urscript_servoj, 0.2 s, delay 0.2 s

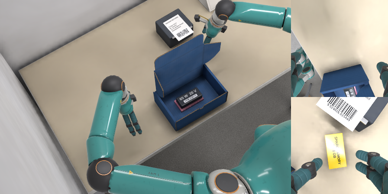R joints 89 44 -66 68 -102 71 -88, 659 -137 878, 27 14 -95, 65 -76 7, 57, tips 0 -38 145, 12 36 146, -12 36 146. L joints 95 77 -80 95 -74 76 17, 510 285 932, 0 -17 -99, 94 -34 5, 126, tips 0 75 145, 12 -74 146, -12 -74 147. Torso joints 451. Base. Camera -159 493 2315, 44 -18 -88, -52 -85 -9
servoj([1.5541, 0.7618, -1.1542, 1.1881, -1.7863, 1.2389, -1.5352]) # right
rq_move(140) # right
set_thumb([0.000, -0.038, 0.145]) # right
set_index([0.012, 0.036, 0.146]) # right
set_middle([-0.012, 0.036, 0.146]) # right
servoj([1.6578, 1.3505, -1.3908, 1.6604, -1.2958, 1.3187, 0.2928]) # left
rq_move(0) # left
set_thumb([0.000, 0.075, 0.145]) # left
set_index([0.012, -0.074, 0.146]) # left
set_middle([-0.012, -0.074, 0.147]) # left
set_torso([0.451])
set_base([0.000, 0.000, 0.0000])

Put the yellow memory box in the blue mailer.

servoj([1.5160, 0.6830, -1.1735, 1.0828, -1.7998, 1.1669, -1.6257]) # right
rq_move(136) # right
set_thumb([0.000, -0.039, 0.146]) # right
set_index([0.012, 0.038, 0.147]) # right
set_middle([-0.012, 0.037, 0.147]) # right
set_thumb([0.000, 0.076, 0.145]) # left
set_index([0.012, -0.074, 0.147]) # left
set_base([0.000, 0.000, -0.0003])
